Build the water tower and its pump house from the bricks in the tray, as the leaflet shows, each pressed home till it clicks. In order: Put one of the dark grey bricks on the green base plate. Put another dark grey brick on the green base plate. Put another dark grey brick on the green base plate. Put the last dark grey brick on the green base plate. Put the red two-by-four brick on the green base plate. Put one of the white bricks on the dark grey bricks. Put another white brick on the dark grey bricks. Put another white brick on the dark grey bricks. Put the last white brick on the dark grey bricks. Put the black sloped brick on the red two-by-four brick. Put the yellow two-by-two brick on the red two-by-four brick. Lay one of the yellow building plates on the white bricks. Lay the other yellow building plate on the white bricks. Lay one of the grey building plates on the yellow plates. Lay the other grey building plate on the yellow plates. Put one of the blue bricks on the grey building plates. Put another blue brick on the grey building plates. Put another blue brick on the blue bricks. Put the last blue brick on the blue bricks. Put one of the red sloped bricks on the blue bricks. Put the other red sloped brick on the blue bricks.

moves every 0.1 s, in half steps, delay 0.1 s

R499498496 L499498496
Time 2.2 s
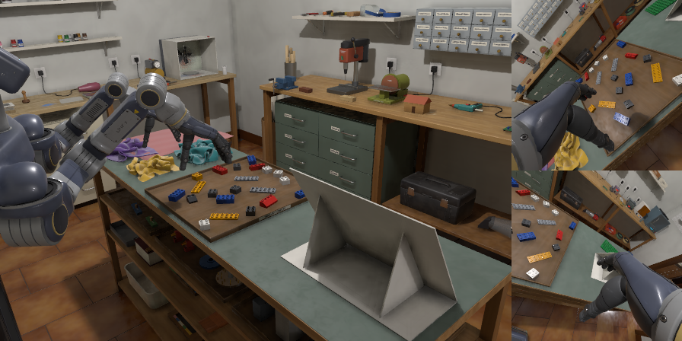C523 R460603510500600500590500543096t515488623i521606624m504606625r487607622l472604602e379598510 L411617598500600500410500457096t515512623i521394624m504394625r487393622l472396602e326610603

R499494496 L499492496
R499480496e500482500 L500480498e500482500
R499464496e500464500 L498464498e500466500
R497452496e502456500 L497450496e502456502
R497456496e504462499 L497454496e504462501
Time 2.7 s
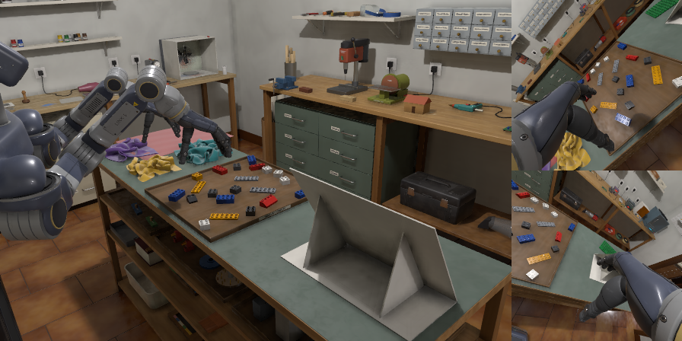C523 R460596510500600500590500543096t515488623i521606624m504606625r487607622l472604602e380592510 L411610598500600500410500457096t515512623i521394624m504394625r487393622l472396602e326604603

R500462498e504466499 L499462496e502466500
R500464498e500466500 L500464498e502464498
R499462496e500462500 L500462498e500460498
R499468496e496464501 L499466496e496464499
R499482496
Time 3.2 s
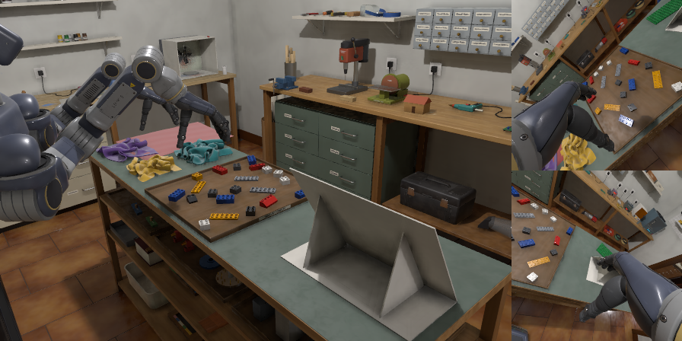C523 R460586510500600500590500543096t515488623i521606624m504606625r487607622l472604602e380582510 L411600598500600500410500457096t515512623i521394624m504394625r487393622l472396602e326593603

hold
L500498498
hold
hold
R497498496
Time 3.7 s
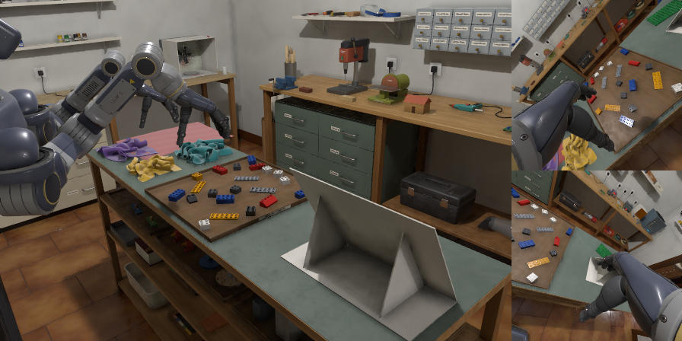C523 R460585510500600500590500543096t515488623i521606624m504606625r487607622l472604602e380581510 L412599598500600500410500457096t515512623i521394624m504394625r487393622l472396602e326593603

hold
L497498496i501500500r500516501l500505502
Li502500500m501500500r500544493l502529507
Li502500500m502500500r502562465l506558491
Lr503548448l507558463
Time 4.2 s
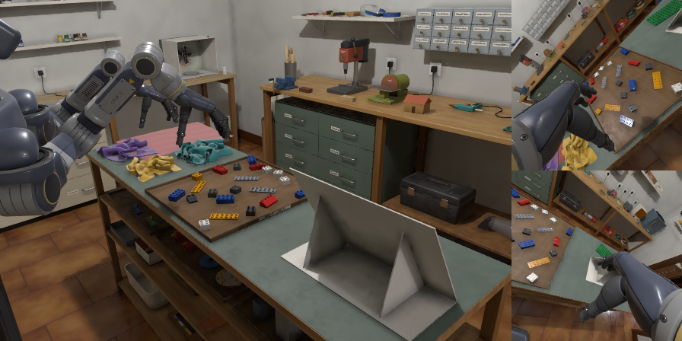C523 R460585510500600500590500543096t515488623i521606624m504606625r487607622l472604602e379581510 L411599598500600500410500457096t515512623i523395624m505394625r488439612l474428608e326593603

Lr502520457l505533455
Lr501504481l501507467
Lr500500496l500500489
R499500494 Lt500498501i501504501m500502500r500500496l500500495
R500502476 Lt500489501i501514501m500511500
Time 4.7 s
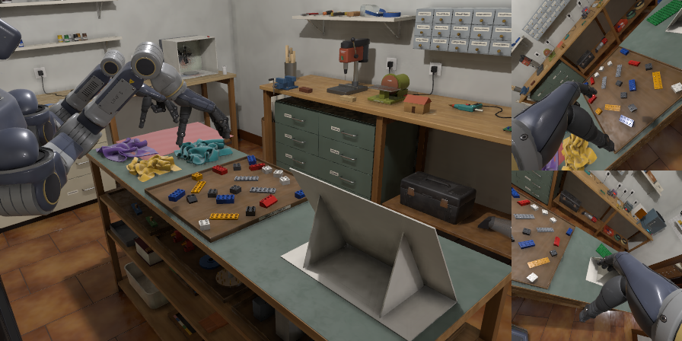C523 R460585510500600500590500543096t515488623i521606624m504606625r487607622l472604602e379581510 L411599598500600500410500457096t515512623i523395625m506394625r490460569l479462562e326593603

R501504451 Lt500489501i500514501m500512500
R503506418e516488501 Lt500486501i500511500m500512500
R504510391e524468498 Lt500488500i500511500m500512500r500500499
R504512379e536466497 Lt500488500i500511500m500512500
R503514375e564478494 Lt500488500i500511500m500512500
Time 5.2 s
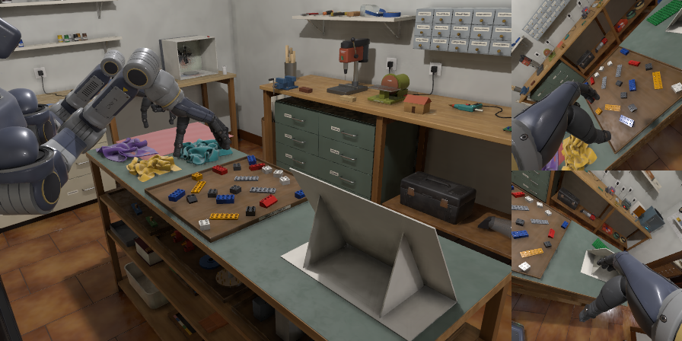C523 R461588488500600500590500543096t515488623i521606624m504606625r487607622l472604602e385576509 L411599598500600500410500457062t515492625i524417626m506414625r490460566l478461560e326593603

R503514375e588488490 Lt500490500i500505500m500510500
R505514375e598478480 Lt500497500i500504500m500505500
R505512375 Lt500498500m500504500
R503512373 Lm500501500
R503514373500500500500 Lt500492499i500505499m500505499r500500498l501499499
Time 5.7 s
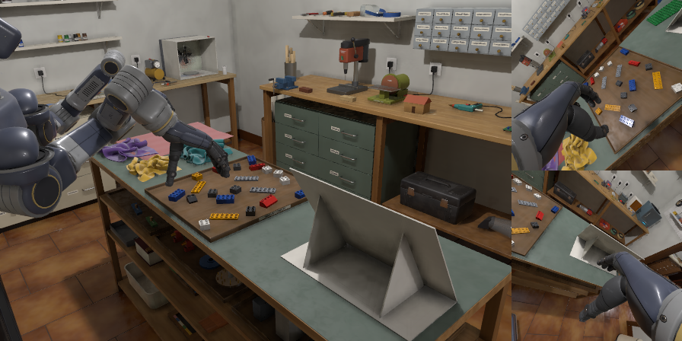C523 R462592454500600500590500543096t515488623i521606624m504606625r487607622l472604602e411568502 L411599598500600500410500457046t515484625i524424626m506424625r490460566l478461560e326593603

R503514373e599448431 Lt500499500i500501500m500501500r500501500l501500500
R505514373e594450417 Lt500499500r500500501
R505514375e596468405 Lt500502500r500500501
R503514375e594484393
R503512373
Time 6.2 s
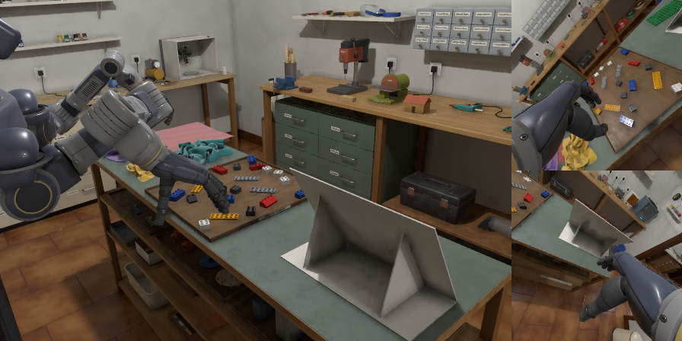C523 R463596421500600500590500544096t515488623i521606624m504606625r487607622l472604602e438557478 L411599598500600500410500457042t515482624i524425626m506425625r490460566l479461560e326593603

R504512381e568498385
R502512392
R500510414
R499506441
R498502470
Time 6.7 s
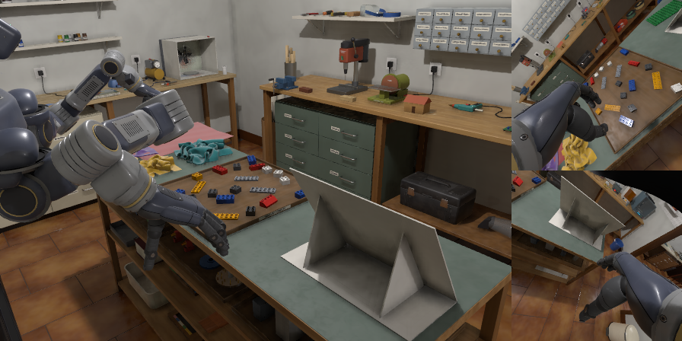C523 R464599395500600501590500544096t515488623i521606624m504606625r487607622l472604602e451556453 L411599597500600500410500457042t515482624i524425626m506425625r490460566l479461560e326593603

R498500490
hold
hold
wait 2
R497500496
R497498496 L495498497
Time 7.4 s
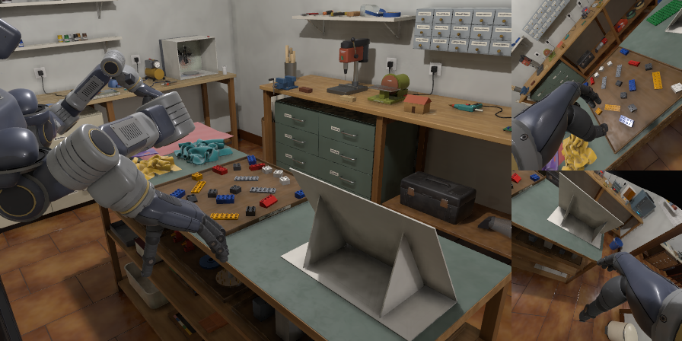C523 R464599394500600500590500543096t515488623i521606624m504606625r487607622l472604602e451556452 L411599597500600500410500457042t515482624i524425626m506425625r490460566l479461560e326593603

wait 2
R498500498
hold
L500498498
L502494498502502500500
L508488499506502497500e511500502
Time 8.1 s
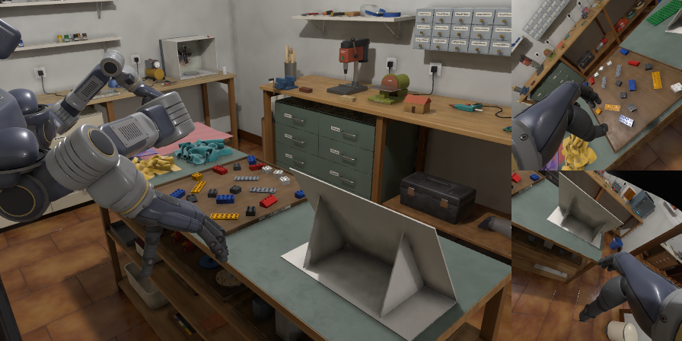C523 R464599394500600500590500543096t515488623i521606624m504606625r487607622l472604602e451556451 L411599597500600500410500457042t515482624i524425626m506425625r490460566l479461560e326593603

L514480501511504492500e525510501
L523470502516508489500e535512502
L529460501520510488500e541508502
R498498498 L535450500524510485500e549506501
L538442499525510483500e559510499
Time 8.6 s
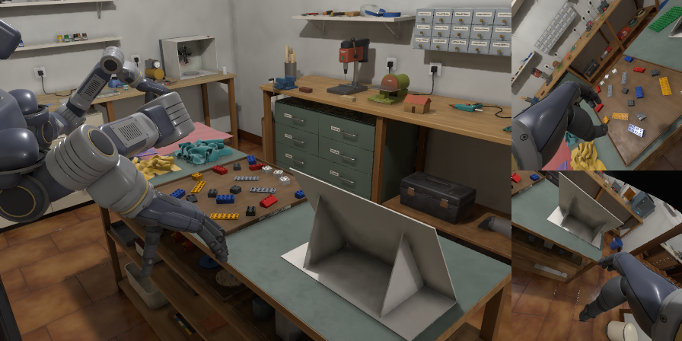C523 R464599394500600500590500543096t515488623i521606624m504606625r487607622l472604602e451556451 L418591598509599513408513463042t515482624i524425626m506425625r490460566l479461560e335595603

L538432499529510480500e566514496
L538426499530508478500e575514490
L536420497530506474500e579518485
L532418498530504474500e587520478
L527418501528500474500e590520471
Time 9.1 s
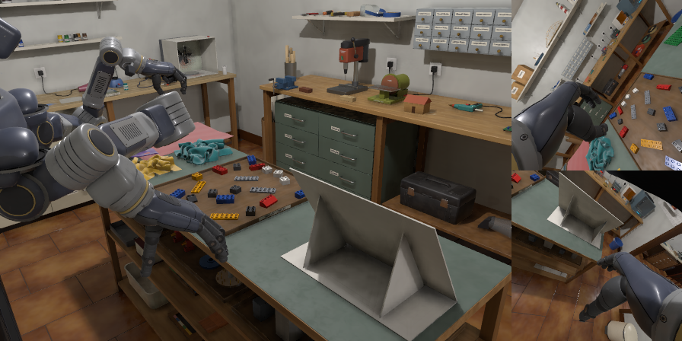C523 R464599394500600500590500543096t515488623i521606624m504606625r487607622l472604602e451556451 L429571599530588537411540477042t515482624i524425626m506425625r490460566l479461560e356599600

L519420505526496475500e593520462
L510428508522492476500e595522452
L502442512517488481500e595522442
L495460519511484484500e591522432
L487478527506480489500e584522425
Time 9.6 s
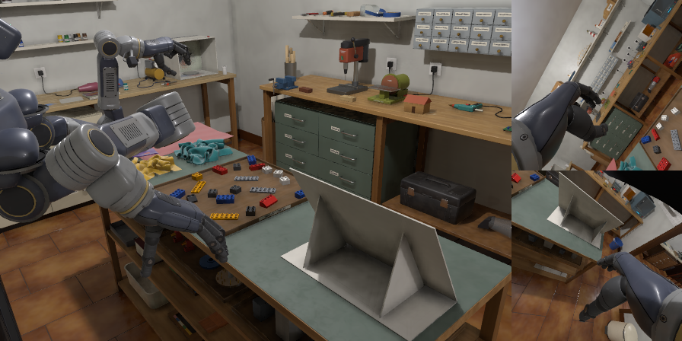C523 R464598394500600500590500543096t515488623i521606624m504606625r487607622l472604602e451556451 L434552603543571555423561482042t515482624i524425626m506425625r490460566l479461560e381604586

L468500545497474496500e573518425
L443524566488466502500e558510432
L426548573478460510500e549506438
L426560563472464513500e547494438
L445548543471476507500e549476438
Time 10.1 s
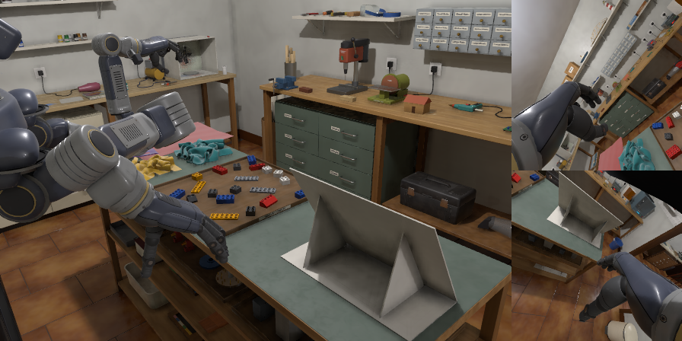C523 R464598394500600500590500543096t515488623i521606624m504606625r487607622l472604602e451556451 L421557618526578557431556455042t515482624i524425626m506425625r490460566l479461560e397606568

L470534524472488503500e551456434
L489530508472498501500e548444430
L501538496470504504500e541442427
L512548486469510508500e533442429
L522556478472516511500e526446430
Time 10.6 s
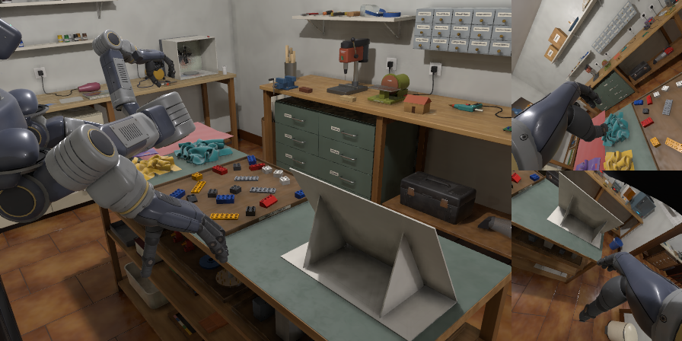C523 R464599394500600500590500543096t515488623i521606624m504606625r487607622l472604602e451556451 L416570620521592534431538438042t515482624i524425626m506425625r490460566l479461560e409591550

L531558470478522514500e519452429
L535556461483528517500e514454432
L536554453485532517500e508454433
L535552449487532517500e503458440
L533546449489532516500e500462445
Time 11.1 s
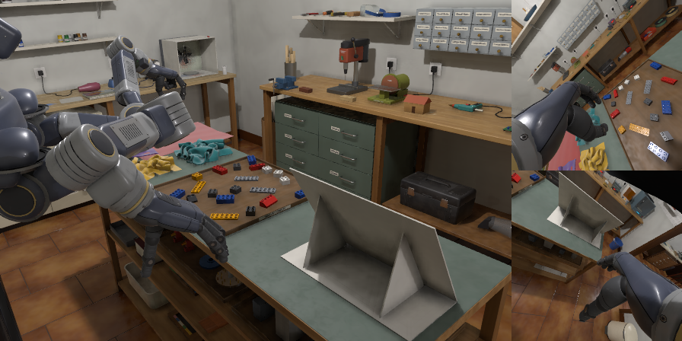C523 R464599394500600500590500543096t515488623i521606624m504606625r487607622l472604602e451556451 L426586609512599511413516453042t515482624i524425626m506425625r490460566l479461560e412579531

L529540450490530514500e497468454
L526534452492526512500e495470462
L521528457494522509500e494474469
L516520464495520505500e496482476
L511516473497516505500e497490484
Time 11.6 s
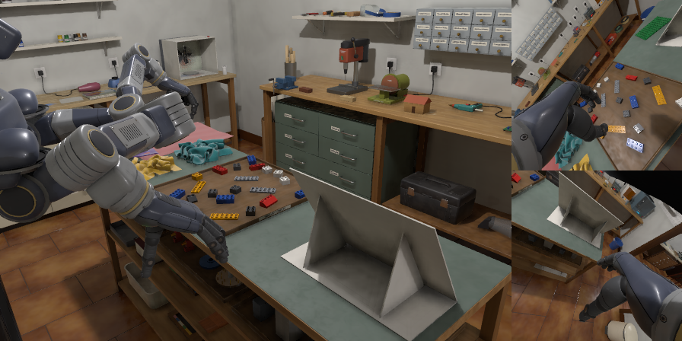C523 R464599393500600500590500543096t515488623i521606624m504606625r487607622l472604602e451556451 L433596596502600502403502475042t515482624i524425626m506425625r490460566l479461560e411571521

L505510485496508503500e498494490
L501504494498504500500e499498496
Le500500500
L496498503500500500500
hold
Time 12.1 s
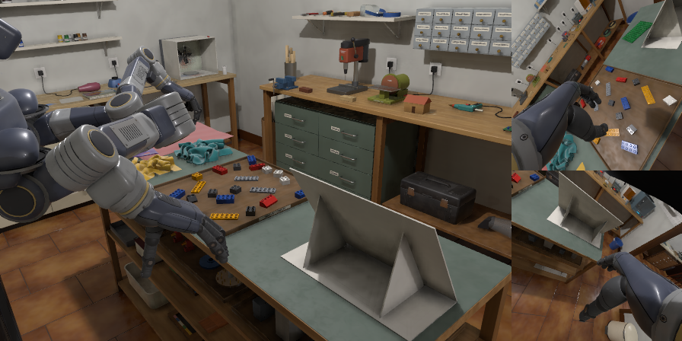C523 R464599393500600500590500543096t515488623i521606624m504606625r487607622l472604602e451556451 L435598593500600500402500481042t515482624i524425626m506425625r490460566l479461560e411570520

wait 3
L496500503
hold
hold
L496500501
B501497504
B505488514
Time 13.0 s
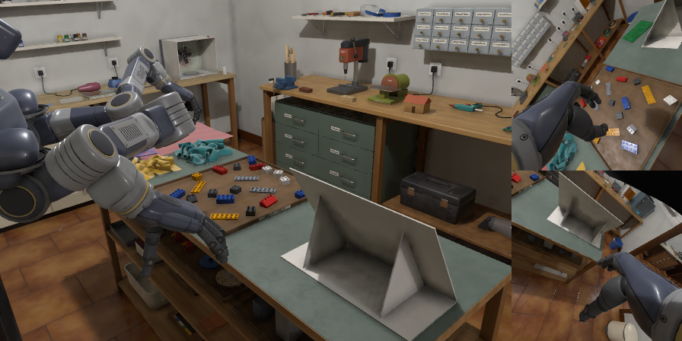C523 R464599394500600500590500543096t515488623i521606624m504606625r487607622l472604602e451556451 L435598593500600500402500481042t515482624i524425626m506425625r490460566l479461560e411570520

B511476528
B517464541
B521455551
B524449558
B526446563
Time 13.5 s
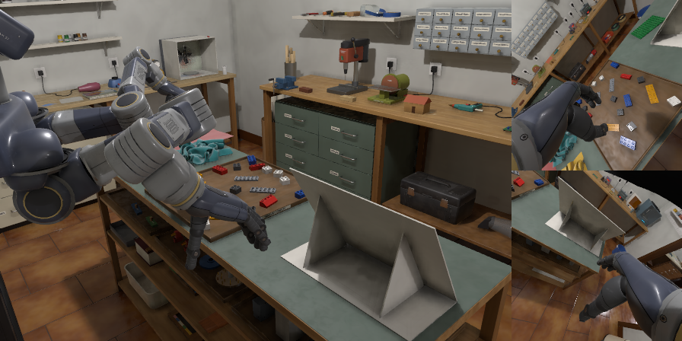C523 R489599400500600500583500556096t515488623i521606624m504606625r487607622l472604602e471556456 L432598593500600500405500468042t515482624i524425626m506425625r490460566l479461560e420570517

B527446565
B526448563
B524452557
B520458548
B515468537
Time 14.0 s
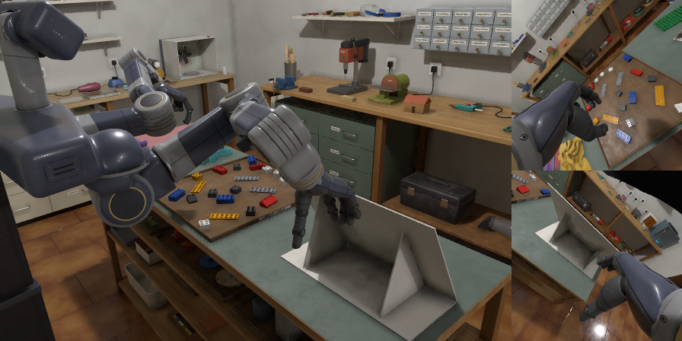C523 R528599418500600500568500573096t515488623i521606624m504606625r487607622l472604602e496556468 L428598593500600500415500447042t515482624i524425626m506425625r490460566l479461560e433570517

B509479525
B503491511
B500496502
B498494500
B496488502
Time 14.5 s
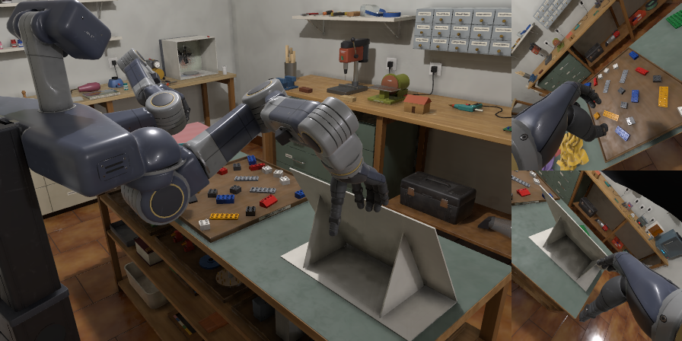C523 R537598424500600500563500577096t515488623i521606624m504606625r487607622l472604602e502556470 L426598592500600500419500442042t515482624i524425626m506425625r490460566l479461560e436570516

B494482503
B493477503
B492472504
B491467505
B489463506
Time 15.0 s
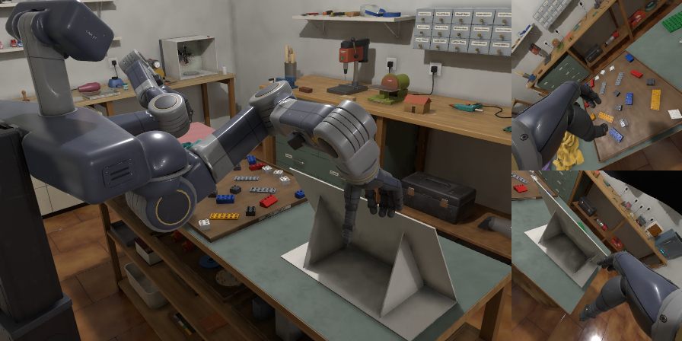C523 R545599415500600500563500578096t515488623i521606624m504606625r487607622l472604602e509556460 L432598582500600500419500441042t515482624i524425626m506425625r490460566l479461560e443570504

B488459506
B487454507
B486450508
B485447508
B484444508
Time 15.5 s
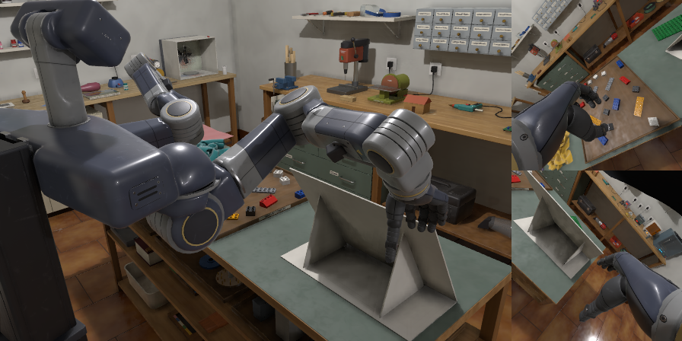C523 R560599398500600500560500580096t515488623i521606624m504606625r487607622l472604602e524556441 L443598562500600500421500439042t515482624i524425626m506425625r490460566l479461560e456570484

B483442509
B482439510
B482437510
B482436510
B481435510
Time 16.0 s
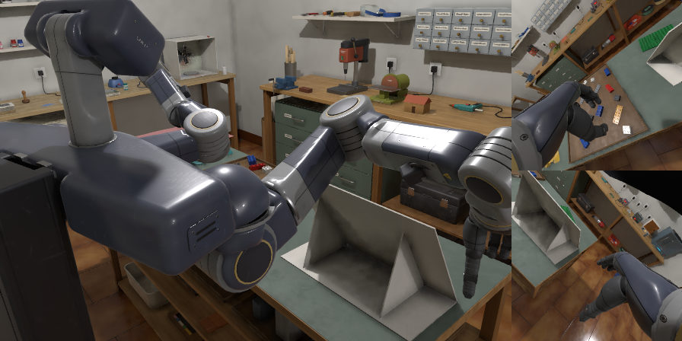C523 R581598376500600500558500582096t515488623i521606624m504606625r487607622l472604602e544556417 L458598536500600500423500436042t515482624i524425626m506425625r490460566l479461560e475570458

B481434510
B481434510
B481434510
B481434510
B482436510
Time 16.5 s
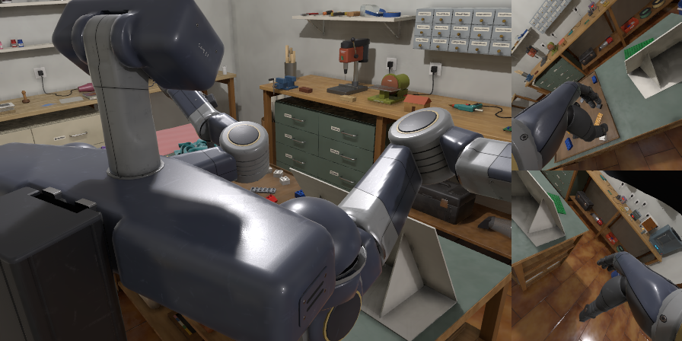C523 R606599352500600500554500584096t515488623i521606624m504606625r487607622l472604602e567556392 L476598507500600500426500433042t515482624i524425626m506425625r490460566l479461560e496570430

B482438510
B483439509
B483441509
B484444509
B485448508
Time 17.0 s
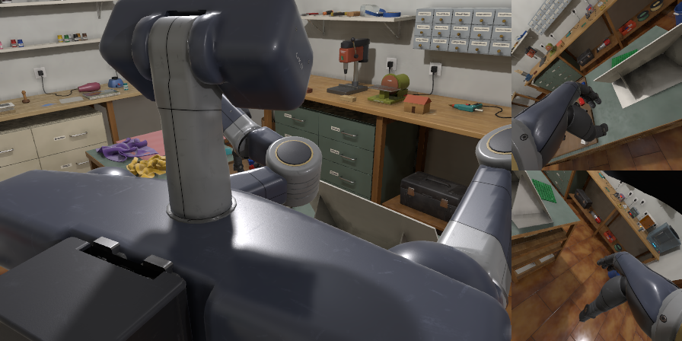C523 R629599332500600500551500586096t515488623i521606624m504606625r487607622l472604602e588556371 L494598482500600500428500430042t515482624i524425626m506425625r490460566l479461560e516570406

B486451507
B487455507
B488459507
B489464506
B490468505
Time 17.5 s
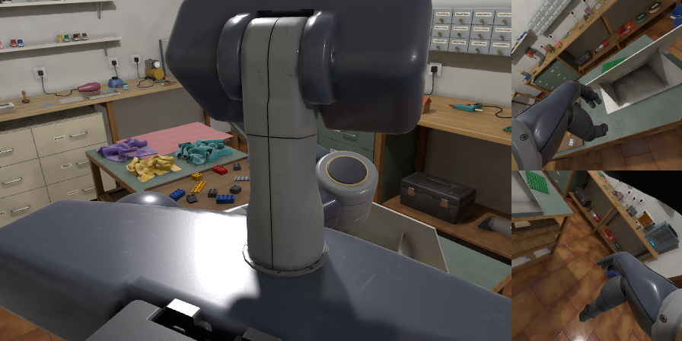C523 R647599317500600500549500587096t515488623i521606624m504606625r487607622l472604602e604556356 L508598463500600500430500428042t515482624i524425626m506425625r490460566l479461560e531570389

B492473504
B494478503
B495483502
B496488502
B498493501
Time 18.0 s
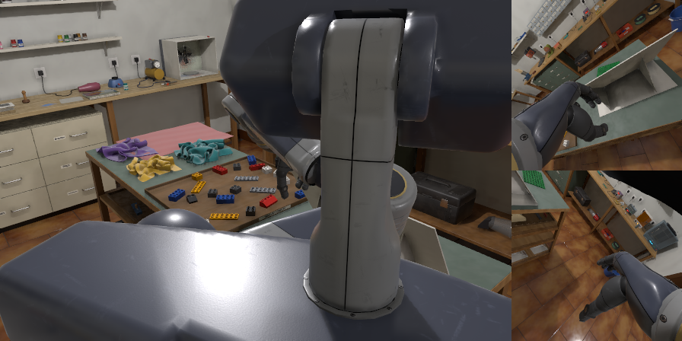C523 R656599309500600500548500588096t515488623i521606624m504606625r487607622l472604602e611556348 L515598454500600500431500427042t515482624i524425626m506425625r490460566l479461560e538570381

hold
B501498502
B502495504
B503491507
B504488509
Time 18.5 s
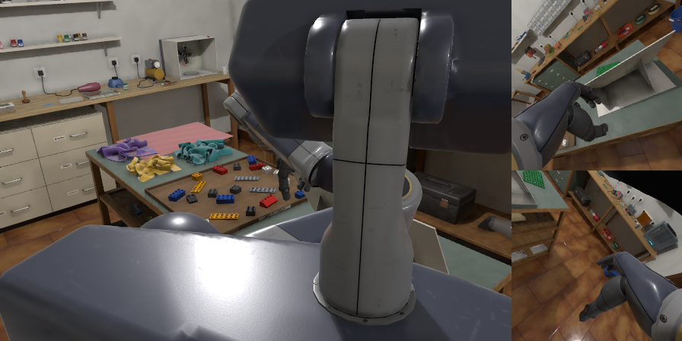C523 R657598310500600500547500588096t515488623i521606624m504606625r487607622l472604602e614556349 L515598454500600500432500427042t515482624i524425626m506425625r490460566l479461560e540570380

B504486511
B505483512
B506479515
B508476517
B508474519
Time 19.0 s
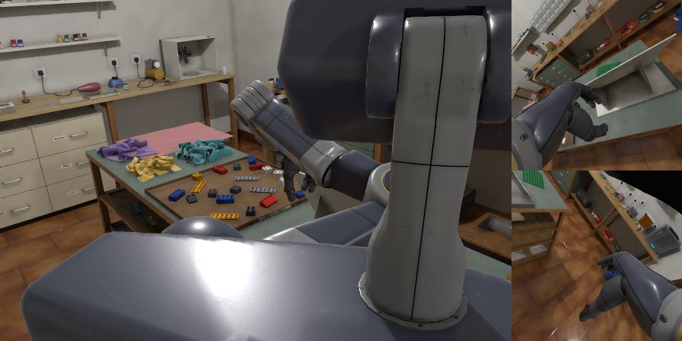C523 R667598315500600500543500590096t515488623i521606624m504606625r487607622l472604602e621556352 L518598451500600500436500424042t515482624i524425626m506425625r490460566l479461560e546570380

B509472521
B510469524
B511466525
B512463527
B513461529
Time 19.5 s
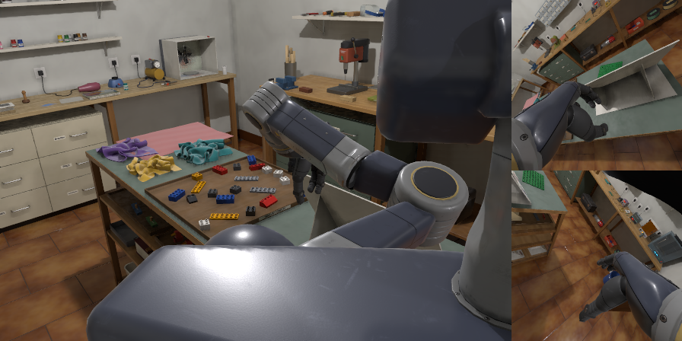C523 R682598326500600500535500594096t515488623i521606624m504606625r487607622l472604602e635556359 L522598449500600500442500418042t515482624i524425626m506425625r490460566l479461560e557570380

B514458531
B515456533
B516454535
B516452536
B516449537
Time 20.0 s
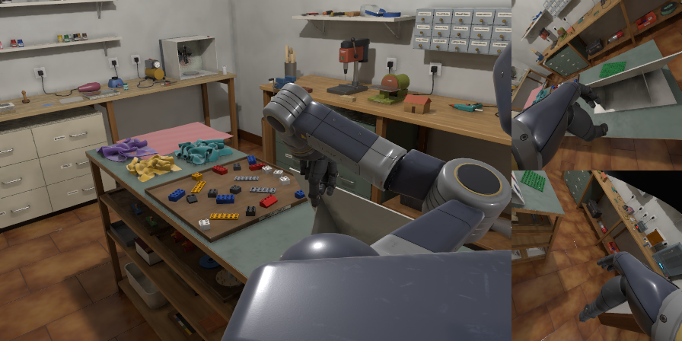C523 R703599343500600500523500597096t515488623i521606624m504606625r487607622l472604602e652556371 L529598445500600500453500412042t515482624i524425626m506425625r490460566l479461560e573570381

B517447539
B519446540
B520444541
B520442543
B520441545
